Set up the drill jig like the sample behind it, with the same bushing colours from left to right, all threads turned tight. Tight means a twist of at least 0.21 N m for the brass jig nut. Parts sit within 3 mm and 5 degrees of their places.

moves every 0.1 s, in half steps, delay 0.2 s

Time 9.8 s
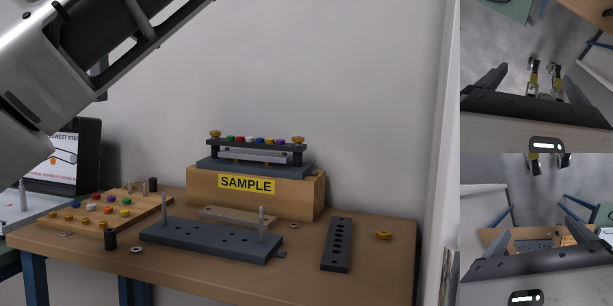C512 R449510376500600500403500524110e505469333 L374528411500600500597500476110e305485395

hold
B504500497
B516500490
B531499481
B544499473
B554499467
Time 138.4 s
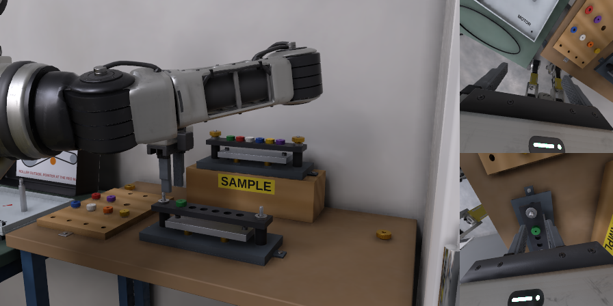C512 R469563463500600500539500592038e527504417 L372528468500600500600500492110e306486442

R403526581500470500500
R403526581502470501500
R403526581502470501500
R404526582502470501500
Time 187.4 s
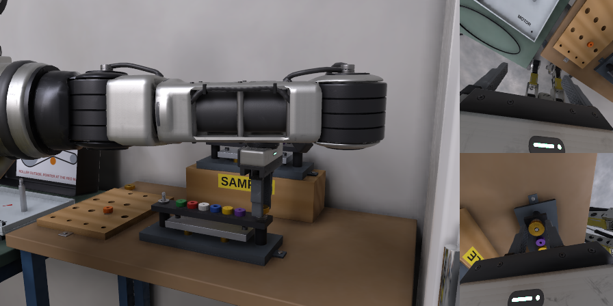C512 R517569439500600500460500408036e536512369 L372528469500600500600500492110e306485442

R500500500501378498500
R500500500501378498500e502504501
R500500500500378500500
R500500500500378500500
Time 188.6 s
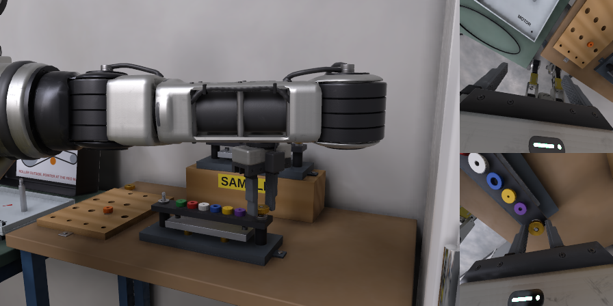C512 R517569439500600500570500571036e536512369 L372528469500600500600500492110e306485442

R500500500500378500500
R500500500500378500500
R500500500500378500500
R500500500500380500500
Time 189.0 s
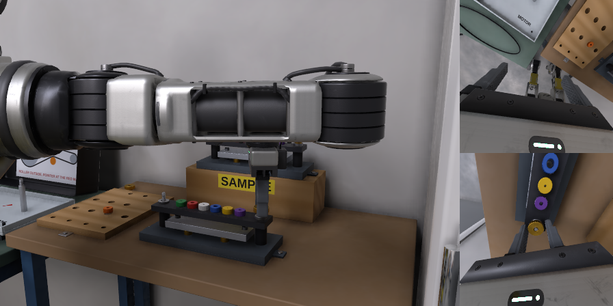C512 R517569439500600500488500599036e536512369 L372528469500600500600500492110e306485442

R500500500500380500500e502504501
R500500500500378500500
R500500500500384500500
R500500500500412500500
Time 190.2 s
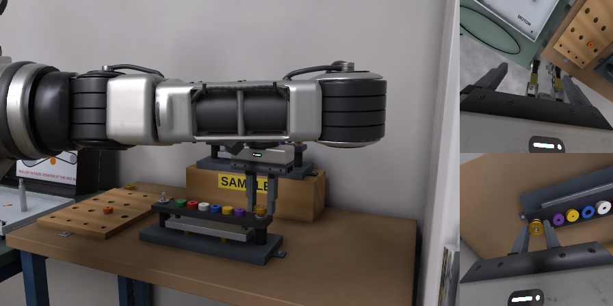C512 R517569439500600500417500556029e536512369 L372528469500600500600500492110e306485442

R500500500500622500500
R500500500500622500500
R500500500500622500500
R499500502500622500500
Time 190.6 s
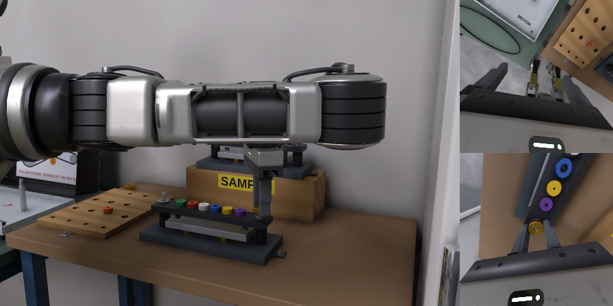C512 R517569439500600500480500598029e536512369 L372528468500600500600500492110e306486442

R499500502500622500500
R499500502500622500500e500506500 Le499500502
R499498502500622500500
R499498502500622500500
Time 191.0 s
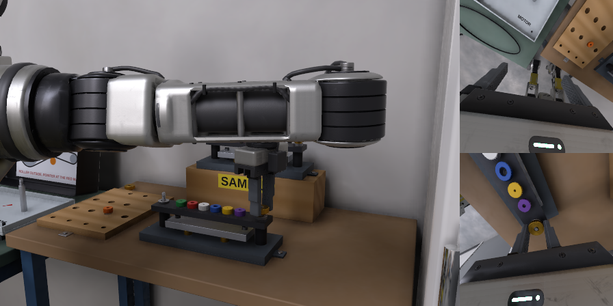C512 R517569438500600500572500570029e536512369 L372528468500600500600500492110e306486442

R499498502502622501500
R501498503502622501500
R501498503500622500500
R501498503500622500500
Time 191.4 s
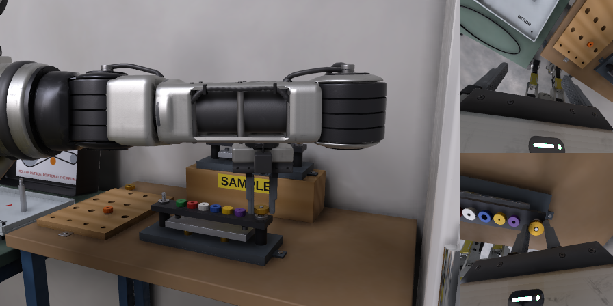C512 R517569438500600500599500488029e536512369 L372528468500600500600500492110e306486442

R501498503502622501500
R501498503502622501500e501504498
R502498501500622500500
R502498501500622500500
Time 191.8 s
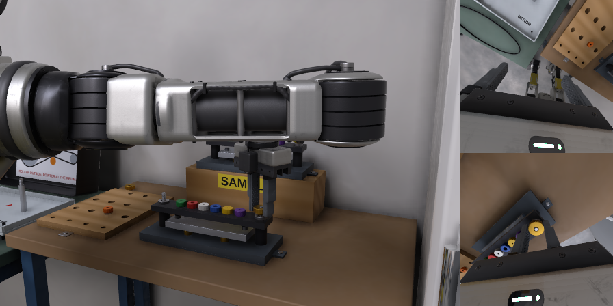C512 R517569438500600500553500415029e536512369 L372528468500600500600500492110e306486442

R502498501500622500500
R502498501500622500500
R502498501501616498500
R502498501501588498500
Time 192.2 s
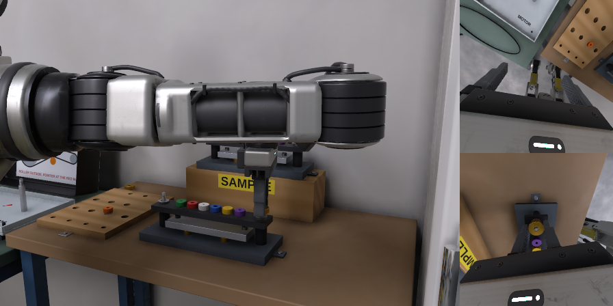C512 R517569439500600500468499405029e536512369 L372528469500600500600500492110e306486442

R502498501500554500500
R502498501500526500500
hold
hold
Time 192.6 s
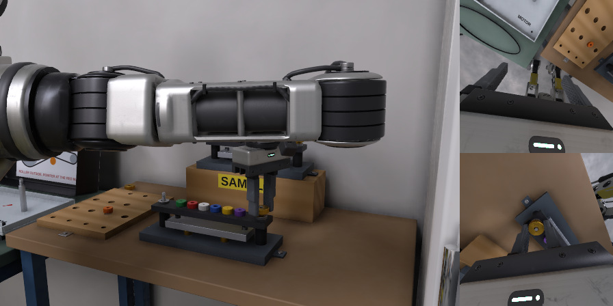C512 R517569439500600500423500437029e536512369 L372528469500600500600500492110e306486442

R502498501500484500510
R502498501500464500507
R501498498500428500500
R499500497500396500500
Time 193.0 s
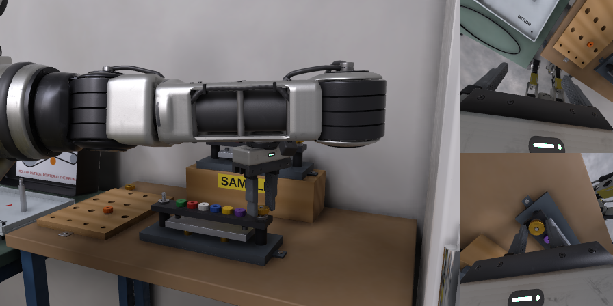C512 R517569439500600500426500432039e536512369 L372528469500600500600500492110e306486442

R498500499500380500500
R500500500500378500500
R500502500500378500500
R500500500500380500500
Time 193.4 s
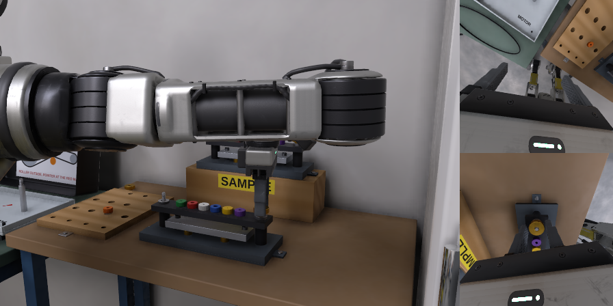C512 R517569439500600500492500400036e536511369 L372528469500600500600500492110e306486442

R500500500500378500500
R500500500500378500500e503506499
R500500500500378500500
R500500500502378501500
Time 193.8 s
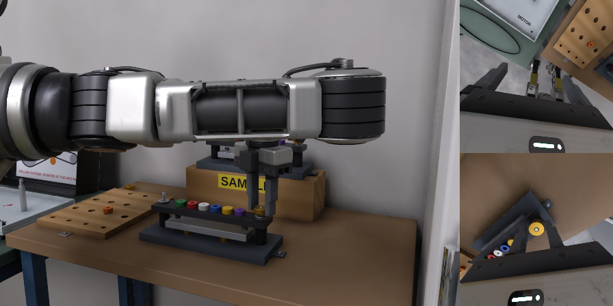C512 R517569439500600499572500431036e536511369 L372528469500600500600500492110e306486442

R500500500500378500500
R500500500500380500500
R500500500500378500500
R500500500500378500500
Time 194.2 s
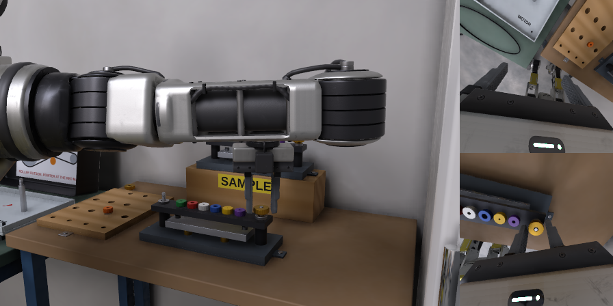C512 R517569439500600500599500513036e536511369 L372528468500600500600500492110e306486442

R500500500500378500500
R500500500500378500500
R500500500500380500500e503506499
R500500500500380500500
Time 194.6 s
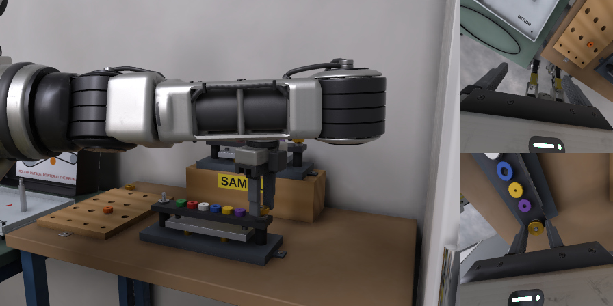C512 R517569439500600500552500585036e536511369 L372528469500600500600500492110e306486442

R500500500500378500500
R500500500500378500500
R500500500500378500500
R500500500500378500500
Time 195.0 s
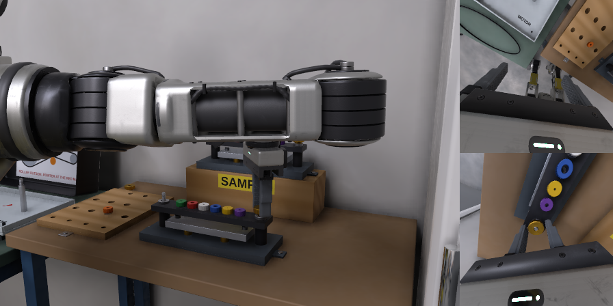C512 R517569439500600500467500594036e536512369 L372528469500600500600500492110e306486442

R500500500500378500500
R500500500500384500500
R500500500500412500500
R500500500500448500464
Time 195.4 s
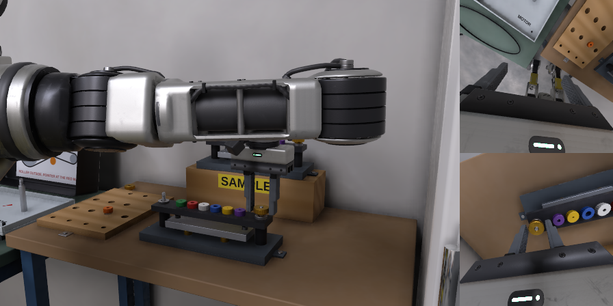C512 R517569439500600500410500544036e536511369 L372528469500600500600500492110e306486442

R500500500500490500500
R500500500500528500500e502506501
R500500500500570500500
R500500500500602500500
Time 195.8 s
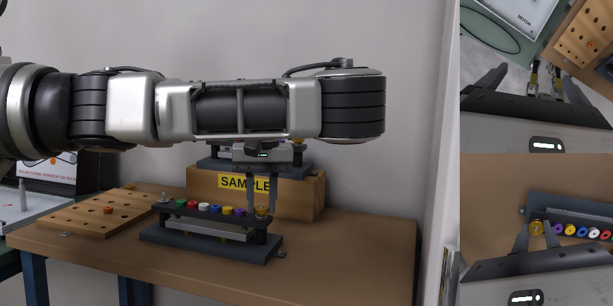C512 R517569439500600500400500507029e536511369 L372528469500600500600500492110e306486442

R500500500500618500500
R500500500500622500500
R500500500500622500500
R500500500500622500500
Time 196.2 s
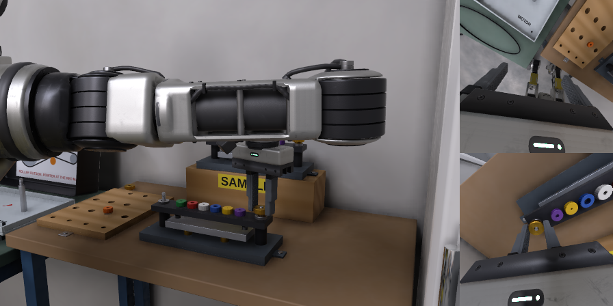C512 R517569439500600500431500572029e536511369 L372528469500600500600500492110e306486442

R500500500500622500500e502504501
R500500500500622500500
R500500500500622500500
R499500502500622500500
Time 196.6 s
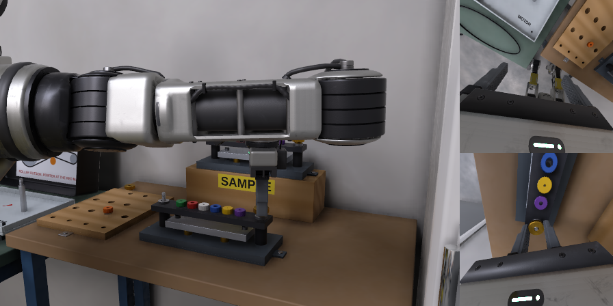C512 R517569438500600500513500599029e536511369 L372528469500600500600500492110e306486442

R499500502500622500500
R499498502502622501500
R499498502502622501500e502504497
R499498502500622500500
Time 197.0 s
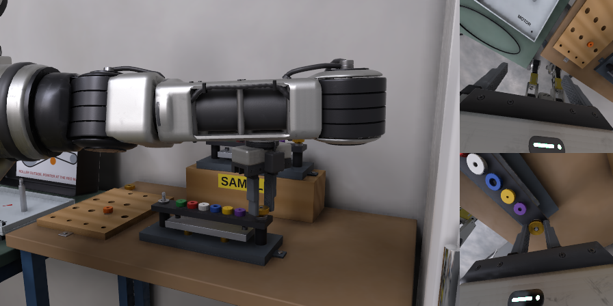C512 R517569438500600500579500561029e536511369 L372528468500600500600500492110e306486442

R501498503500620500500
R501498503500622500500
R501498503500622500500
R502498501500622500500
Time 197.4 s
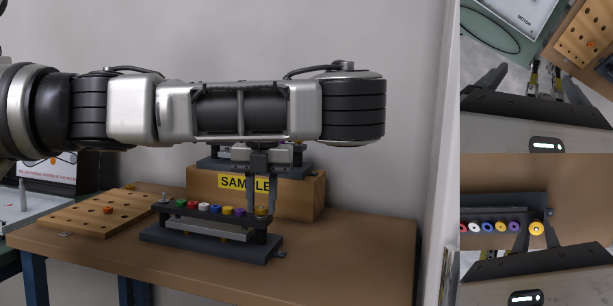C512 R517569438500600499594500467029e536511369 L372528468500600500600500492110e306486442

R502498501500622500500
R502498501501622498500
R502498501501622498500e503506499
R502498501500622500500
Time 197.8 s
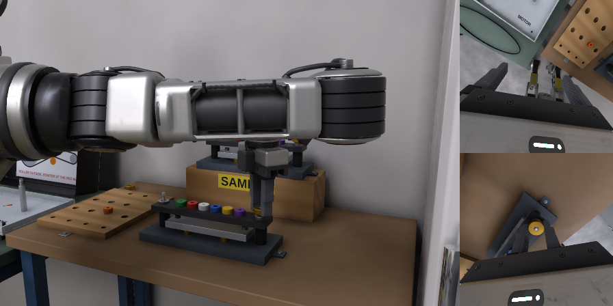C512 R517569438500600499534500406029e536511369 L372528469500600500600500492110e306486442

R502498501500622500500
R502498501500616500500
R502498501500588500500
R502498501500556500500
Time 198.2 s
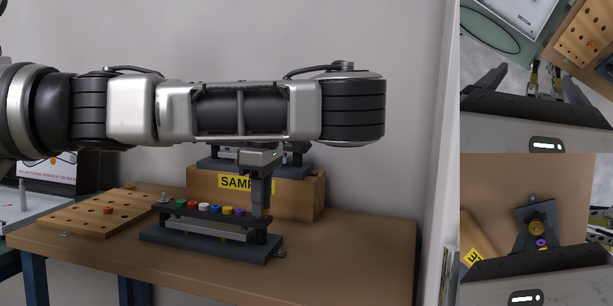C512 R517569439500600500458500409029e536512369 L372528468500600500600500492110e306486442

R502498501500526500500
R502498501500508500500
hold
hold
